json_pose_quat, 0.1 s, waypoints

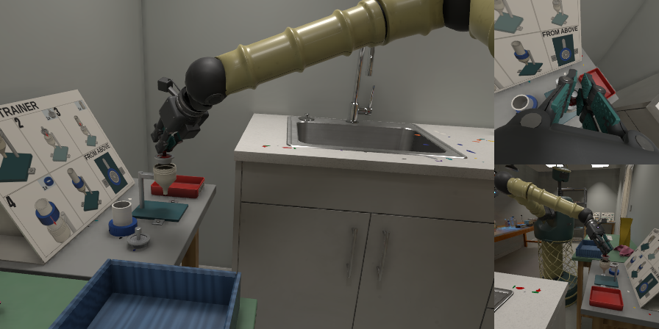R 884 -356 183, 75 -12 -65, -16 -99 0, 11. Camera 215 171 404, 59 -74 -31, -77 -63 4
{"arm": {"position": [0.884, -0.356, 0.183], "rotation": [0.033, 0.906, -0.075, 0.414], "gripper": 0.011}}

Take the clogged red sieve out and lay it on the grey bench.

{"arm": {"position": [0.872, -0.303, 0.188], "rotation": [0.031, 0.907, -0.076, 0.414], "gripper": 0.000}}
